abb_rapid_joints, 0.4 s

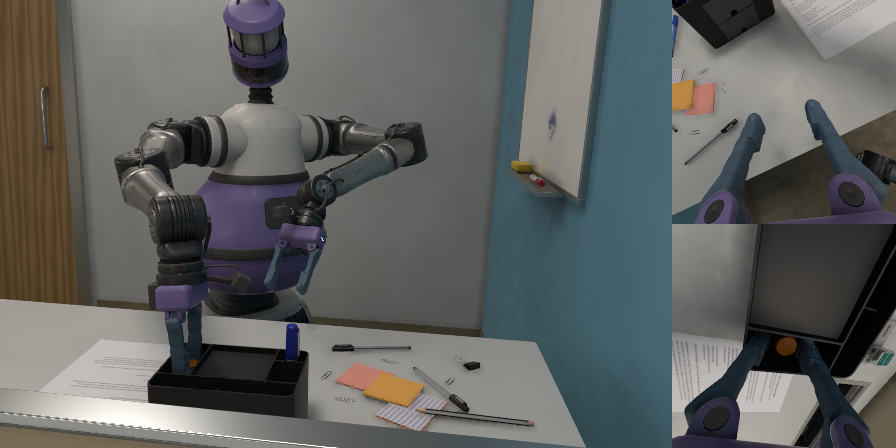R joints 82 32 -77 25 -101 79 -55, 684 -488 834, 16 -2 -99, 72 -68 13, 33. L joints 93 -4 -107 81 67 -37 -138, 501 -207 853, 35 -57 -74, -86 -51 -1, 52. Torso joints 152. Camera 1407 -783 1218, -77 59 -22, 60 80 3
T_ROB_R: MoveAbsJ [82.4,32.3,-77.1,24.9,-100.8,78.7,-54.7], vmax, fine, tool0;
T_ROB_R: g_MoveTo 32.5;
T_ROB_L: MoveAbsJ [92.7,-4.3,-107.4,81.2,67.1,-37.3,-137.7], vmax, fine, tool0;
T_ROB_L: g_MoveTo 52.3;
Set_torso [152.4];

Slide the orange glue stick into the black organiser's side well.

T_ROB_R: MoveAbsJ [83.5,32.9,-77.2,26.2,-100.9,80.0,-54.0], vmax, fine, tool0;
T_ROB_L: MoveAbsJ [92.7,-4.3,-107.4,81.2,67.0,-37.4,-137.7], vmax, fine, tool0;
